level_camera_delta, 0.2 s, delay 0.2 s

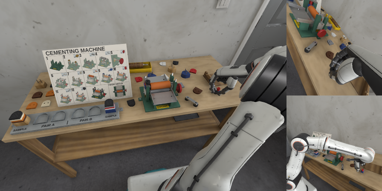R 427 539 557, 0 100 0, -65 0 76, 12, tips 22 52 176, 34 85 177, 9 86 177, -14 57 88, -30 57 79. Base. Head -10 46. Camera 589, 0 72 70, 100 0 0

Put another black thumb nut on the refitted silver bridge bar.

R476408501499490500488t501525490i497487496m499485494r500501495l500501496 B500500500 E501500
